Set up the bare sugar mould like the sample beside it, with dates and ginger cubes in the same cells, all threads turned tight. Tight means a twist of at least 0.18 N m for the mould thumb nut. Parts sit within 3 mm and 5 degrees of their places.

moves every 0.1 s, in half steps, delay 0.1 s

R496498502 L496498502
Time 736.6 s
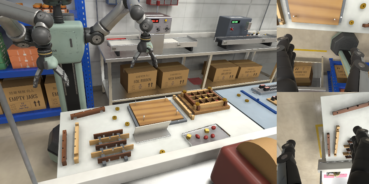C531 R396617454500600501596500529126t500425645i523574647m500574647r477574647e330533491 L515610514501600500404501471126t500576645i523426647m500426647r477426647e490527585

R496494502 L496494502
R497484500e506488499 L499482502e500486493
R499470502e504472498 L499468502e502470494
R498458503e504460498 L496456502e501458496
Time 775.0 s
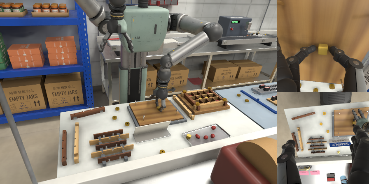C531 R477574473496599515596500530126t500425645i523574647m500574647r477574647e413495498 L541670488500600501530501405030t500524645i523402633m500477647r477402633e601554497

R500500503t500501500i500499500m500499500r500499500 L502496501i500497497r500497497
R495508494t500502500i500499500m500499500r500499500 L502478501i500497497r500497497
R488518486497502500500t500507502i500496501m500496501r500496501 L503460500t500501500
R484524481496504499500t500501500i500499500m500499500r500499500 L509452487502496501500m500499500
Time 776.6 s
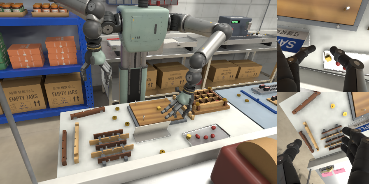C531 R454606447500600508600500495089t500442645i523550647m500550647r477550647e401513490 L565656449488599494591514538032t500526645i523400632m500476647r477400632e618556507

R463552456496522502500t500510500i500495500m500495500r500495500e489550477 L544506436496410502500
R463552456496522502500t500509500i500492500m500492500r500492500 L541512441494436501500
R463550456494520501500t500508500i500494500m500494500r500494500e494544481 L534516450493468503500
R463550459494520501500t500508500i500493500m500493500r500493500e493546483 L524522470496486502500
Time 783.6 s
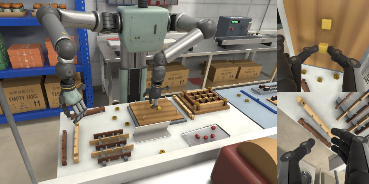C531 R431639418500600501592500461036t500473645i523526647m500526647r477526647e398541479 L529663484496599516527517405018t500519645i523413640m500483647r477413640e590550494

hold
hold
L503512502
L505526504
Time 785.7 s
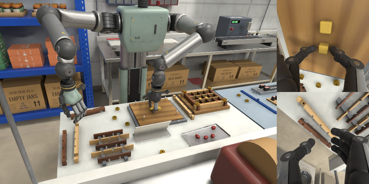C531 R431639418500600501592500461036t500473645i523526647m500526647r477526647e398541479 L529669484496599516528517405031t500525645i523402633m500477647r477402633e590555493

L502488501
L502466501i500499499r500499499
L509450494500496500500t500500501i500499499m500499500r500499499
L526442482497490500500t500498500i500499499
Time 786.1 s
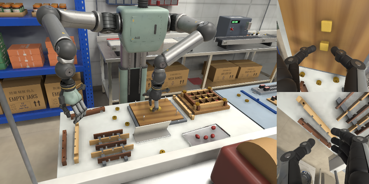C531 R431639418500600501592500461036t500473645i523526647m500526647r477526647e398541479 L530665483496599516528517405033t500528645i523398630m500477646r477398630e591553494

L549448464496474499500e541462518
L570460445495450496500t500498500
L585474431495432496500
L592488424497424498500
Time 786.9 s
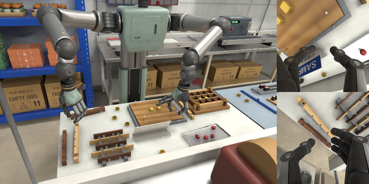C531 R431639418500600501592500461036t500473645i523526647m500526647r477526647e398540479 L561654455492600504592509462032t500526645i523398629m500476646r477398629e611548503

L592504424499424494500e494520495
L590508427499430494500
L577514438500446493500
L560524452500470493500
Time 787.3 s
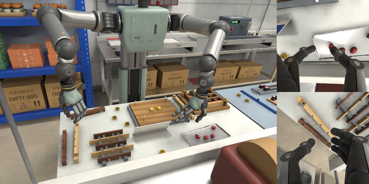C531 R431639418500600501592500461036t500473645i523526647m500526647r477526647e398541479 L581655437495600499598505517032t500526645i523398629m500476646r477398629e612552503

L537530470499488494500
L519532487
L507522497
hold
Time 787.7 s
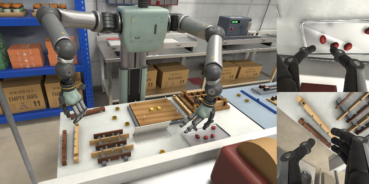C531 R431639418500600501592500461036t500473645i523526647m500526647r477526647e398541479 L588662431498600499597502526032t500526645i523398629m500476646r477398629e606558499

L500500503
hold
hold
L498512503498488499500
L495528504498478499500
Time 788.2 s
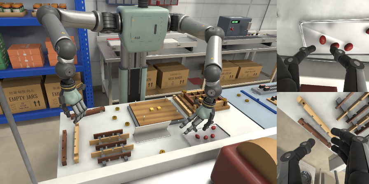C531 R431639418500600501592500461036t500473645i523526647m500526647r477526647e398541479 L587663431498600498596502527032t500526645i523398629m500476646r477398629e605559499

L496538505500480500500
L498540503500486500500
L499536504
L502524504
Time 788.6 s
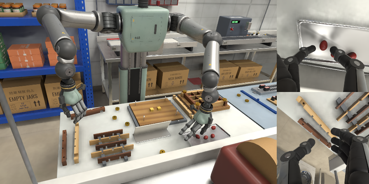C531 R431639418500600501592500461036t500473645i523526647m500526647r477526647e398541479 L586671431498600498592502539032t500526645i523398629m500476646r477398629e603565499

L502512504
hold
hold
Lt500498500m500501500
Lt500495500m500505500
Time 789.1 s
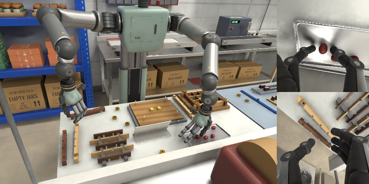C531 R431639418500600501592500461036t500473645i523526647m500526647r477526647e398541479 L586674431498600498592502539032t500526645i523398629m500476646r477398629e602568499

Lt500492500m500508500
Lt500495500m500510500
Lt500495500m500505500
Lt500495500m500504500
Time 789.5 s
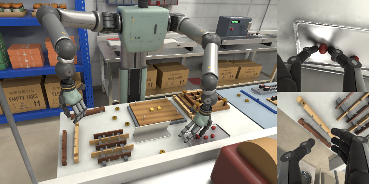C531 R431639418500600501592500461036t500473645i523526647m500526647r477526647e398541479 L586674431498600498592502539018t500520645i523398629m500484647r477398629e602568499

Lt500497499i500501501m500503498
Lt500496498i500506505m500507497r500505504
Lr500506505
Lt500495499i500506505m500508498r500506505
Li500506505r500506505
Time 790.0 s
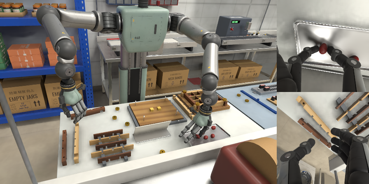C531 R431639418500600501592500461036t500473645i523526647m500526647r477526647e398541479 L586674431498600498592502539016t500518645i523402633m500484646r477401632e603568499

Li500506505r500506505
hold
Li500501500r500502501
Li500499499r500499499
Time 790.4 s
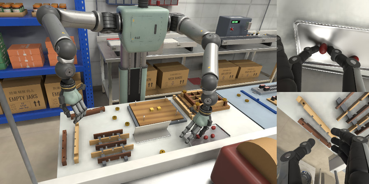C531 R431639418500600501592500461036t500473645i523526647m500526647r477526647e398541479 L586674431498600498592502539015t500518645i523408638m500485647r477407637e602568499

hold
L502498504
hold
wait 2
L499478504
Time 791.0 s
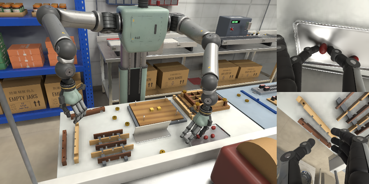C531 R431639418500600501592500461036t500473645i523526647m500526647r477526647e398541479 L586674431498600498592502539015t500518645i523410639m500485647r477410639e603568499

L497456508500502500500
L491438519500518500500
L480432535502538501500e526444509
L466438554499564502500e533434516
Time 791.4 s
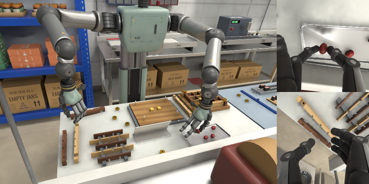C531 R431639418500600501592500461036t500473645i523526647m500526647r477526647e398541479 L585664434499600498595502530015t500518645i523410639m500485647r477410639e606562500

L454452573500586500500
L446470584500596500500
L441486591500600500500
L443492589500600500500
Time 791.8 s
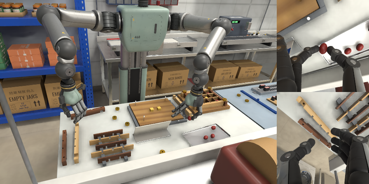C531 R431639418500600501592500461036t500473645i523526647m500526647r477526647e398540479 L575656450499600499594501466015t500518645i523410639m500485647r477410639e614549504

L445498589500596500500e492468501
L444504588500594500500
L445510589500588500500
L453516575500562500500
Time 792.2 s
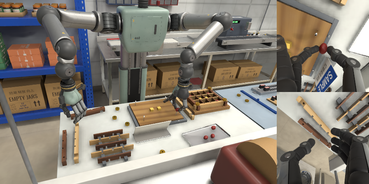C531 R431639418500600501592500461036t500473645i523526647m500526647r477526647e398541479 L563656469500600501547500412015t500518645i523410639m500485647r477410639e613542505

L465524559500534500500
L483528534502512501500
L494528515502502501500
L499518504
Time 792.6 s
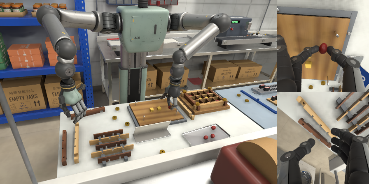C531 R431639418500600501592500461036t500473645i523526647m500526647r477526647e398541479 L557662479501600501525501403015t500518645i523410639m500485647r477410639e611543503

L500504503
hold
hold
L500512503500498500500e492506494
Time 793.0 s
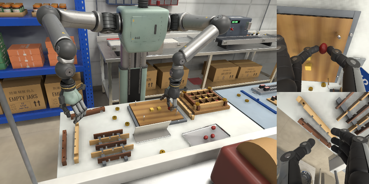C531 R431639418500600501592500461036t500473645i523526647m500526647r477526647e398541479 L557663480500600501525501403015t500518645i523410639m500485647r477410639e611545503

L502526501
L502528501501498498500
L502522501e496528495
L500512503e501522498
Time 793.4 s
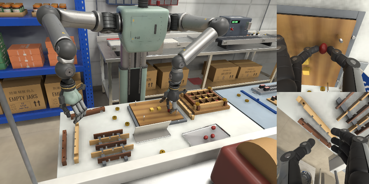C531 R431639418500600501592500461036t500473645i523526647m500526647r477526647e398541479 L557668479501600502527502404015t500518645i523410639m500485647r477410639e609548501

hold
hold
hold
Lt500497498i500497498m500505498r500497498
Lt500499500i500499499m500502500r500499499
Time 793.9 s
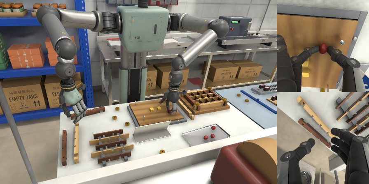C531 R431639418500600501592500461036t500473645i523526647m500526647r477526647e398540479 L557669479501600502527502404015t500518645i523410639m500485647r477410639e609550501

Lt500501500i500499500m500499500r500501500
Lr500501501
Lt500501500i500501501m500499500
Lt500501500i500501501m500499500
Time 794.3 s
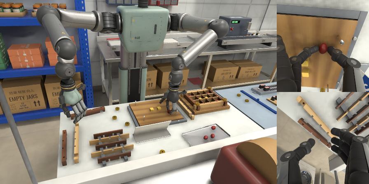C531 R431639418500600501592500461036t500473645i523526647m500526647r477526647e398541479 L557669479501600502527502404018t500519645i523409639m500483647r477410639e609550501

Lt500503500m500497500
Lt500505500i500496497m500494500r500496497
Li500494495m500495500r500492494
Li500495496
Li500490492r500493494
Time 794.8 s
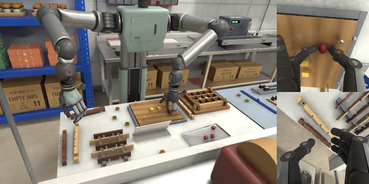C531 R431639418500600501592500461036t500473645i523526647m500526647r477526647e398541479 L557669479501600502527502404027t500523645i523409639m500478647r477407637e609550501

Lr500495495
L500496503i500493494
L500478503i500496497r500497498
L503458500i500496497r500495495
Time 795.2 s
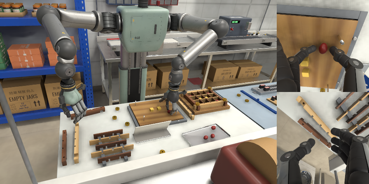C531 R431639418500600501592500461036t500473645i523526647m500526647r477526647e398541479 L557669479501600502527502404030t500524645i523403634m500477647r477403634e609550501

L514450488t500501499m500499499r500496496
L527454473499496502500i500496496r500496497
L545464449499488502500i500497497m500499500
L561474430500478500500t500501500
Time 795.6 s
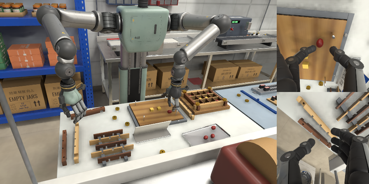C531 R431639418500600501592500461036t500473645i523526647m500526647r477526647e398540479 L559660476501600502528501404030t500525645i523400631m500477646r477399630e612544504

L574484415500472500500
L581492408500466500500e495504496
L581498408500466500500
L581498406500466500500
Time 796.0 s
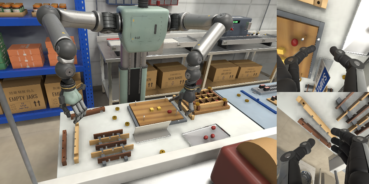C531 R431639418500600501592500461036t500473645i523526647m500526647r477526647e398541479 L574656458500600503547502412032t500525645i523398629m500476647r477397629e614543505

L580502410500468500500e478546479
L573506420498472499500
L563514434498480499500
L549516446498488499500
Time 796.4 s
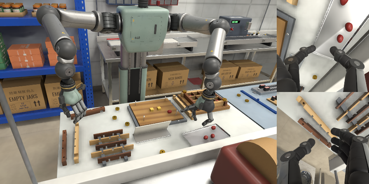C531 R431639418500600501592500461036t500473645i523526647m500526647r477526647e398541479 L590657438499600503567503426032t500526645i523398629m500476647r477397629e609551501

L531522468e461548482
Re509496491 L517524487e474542491
L507514500498500499500e485524497
L503500502e490506497
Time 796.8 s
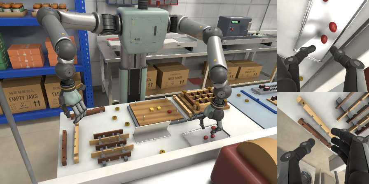C531 R431639418500600501592500461036t500473645i523526647m500526647r477526647e398541479 L597662429499600503571503430032t500526645i523398629m500476647r477397629e602560497

Le491508499
hold
hold
L499514504
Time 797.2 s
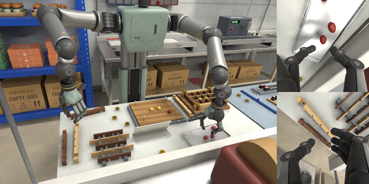C531 R431639418500600501592500461036t500473645i523526647m500526647r477526647e398540479 L597662429499600503571502430032t500526645i523398629m500476647r477397629e601560497

L501530506
L501540506
L501542506499498502500
L501536506
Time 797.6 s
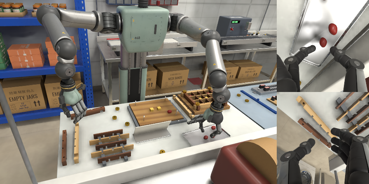C531 R431639418500600501592500461036t500473645i523526647m500526647r477526647e398540479 L597668429499600503571503430032t500526645i523398629m500476647r477397629e599564497

L502524504498500499500
L501510506
L501502506
hold
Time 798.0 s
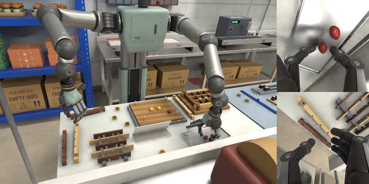C531 R431639418500600501592500461036t500473645i523526647m500526647r477526647e398540479 L597674429499600502571502430032t500526645i523398629m500476647r477397629e598569497

Lt500499500m500502500
Lt500495500m500506500
Lt500492500m500509500
Lt500490500m500506500
Lt500495500m500506500
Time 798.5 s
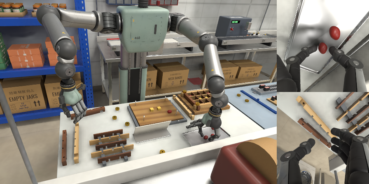C531 R431639418500600501592500461036t500473645i523526647m500526647r477526647e398540479 L597674429499600502571502430024t500522645i523398629m500481647r477397629e598569497

Lt500499500m500502499
Lt500498499i500502502m500507497r500502502
Lt500497499i500506505m500508497r500506505
Lt500495498
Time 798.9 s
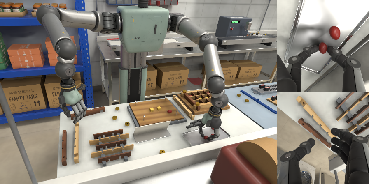C531 R431639418500600501592500461036t500473645i523526647m500526647r477526647e398540479 L597674429499600502571502430017t500519645i523398629m500484647r477397629e598569497

Li500506505r500506505
Li500506505r500506505
Li500507505r500506505
Li500504503r500503502
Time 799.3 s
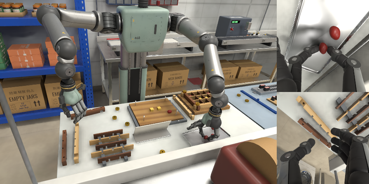C531 R431639418500600501592500461036t500473645i523526647m500526647r477526647e398540479 L597674429499600502571502430016t500518645i523405635m500485646r477404635e598569497

L499494504
L499478504i500502501r500499499
L498458506
L487438511500502500500
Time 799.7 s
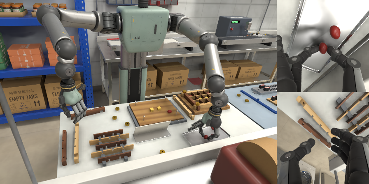C531 R431639418500600501592500461036t500473645i523526647m500526647r477526647e398540479 L597672429499600502571502430016t500518645i523409639m500485646r477411640e599567497

L473428517502504501500i500502501
L450432528502510501500
L429446540500516500500
L415462545500518500500
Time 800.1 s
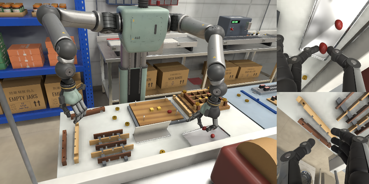C531 R431639418500600501592500461036t500473645i523526647m500526647r477526647e398540479 L591658432499600502568502427016t500518645i523412640m500485646r477410640e605556499

L410478546502520501500
L407490546502520501500e483484493
L409496547500518500500
L410498549500518500500
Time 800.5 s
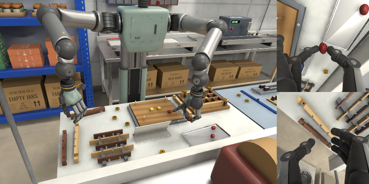C531 R431639418500600501592500461036t500473645i523526647m500526647r477526647e398540479 L572653442500600502557502418016t500518645i523412640m500485646r477410640e606550500

L409498550502520501500
L410498549502520501500
L410498546500520500500
L407500546500520500500
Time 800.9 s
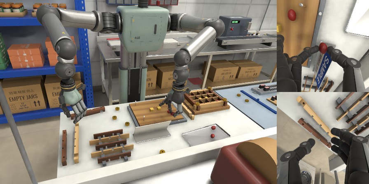C531 R431639418500600501592500461036t500473645i523526647m500526647r477526647e398540479 L552653453501600502544501410016t500518645i523412640m500485646r477410640e601549498

L409504547500518503500
L411508547500516503500
L418516544500514500500
L434526536500510500500e443518486
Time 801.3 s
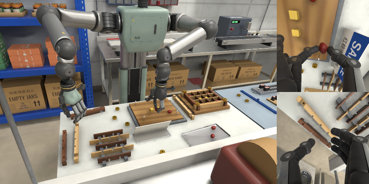C531 R431639418500600501592500461036t500473645i523526647m500526647r477526647e398540479 L532654463500600502531502405016t500518645i523412640m500485646r477410640e591551494

L451534526
L474534516
L493528507500500500500
L500516503
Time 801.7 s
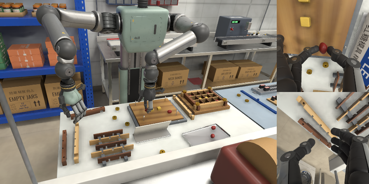C531 R431639418500600501592500461036t500473645i523526647m500526647r477526647e398540479 L520661469501600502526502404016t500518645i523412640m500485646r477410640e582555492

hold
hold
hold
L502512501
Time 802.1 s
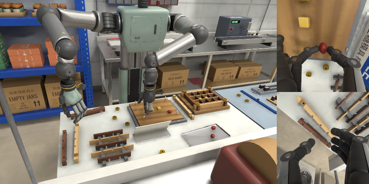C531 R431639418500600501592500461036t500473645i523526647m500526647r477526647e398540479 L520663469501600502526502404016t500518645i523412640m500485646r477410640e581557492

L503524500498502499500
L504528501
L503522502
L502512504
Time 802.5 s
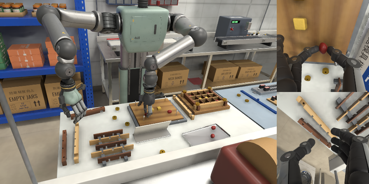C531 R431639418500600501592500461036t500473645i523526647m500526647r477526647e398540479 L521668468501600501526501403016t500518645i523412640m500485646r477410640e580560491

hold
L502498501
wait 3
Lt500498499m500503499r500498499
Lt500499500m500501500r500499500
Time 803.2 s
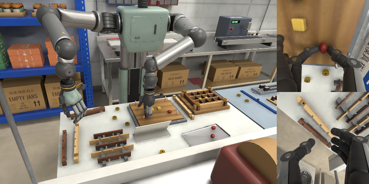C531 R431639418500600501592500461036t500473645i523526647m500526647r477526647e398540479 L520669468501600501525501403015t500518645i523412640m500485646r477410640e580561491

Lt500501500m500499500
hold
Lt500501500m500499500
Lt500502500m500499500
Lt500505500i500499499m500495500
Lt500505500i500492495r500493495
